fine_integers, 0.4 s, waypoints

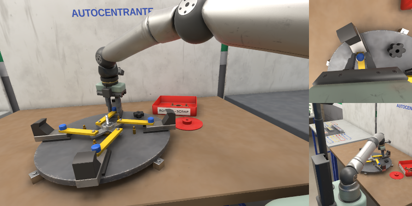R 637 459 70, 17 2 -98, -33 -94 -7, 30. Camera -4 332 287, 95 -8 -30, -9 -99 -5
63722,45942,7047,-30398,5198,-2601,3014

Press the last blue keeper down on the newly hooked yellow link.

64107,45815,8645,-30401,5367,-2583,2991
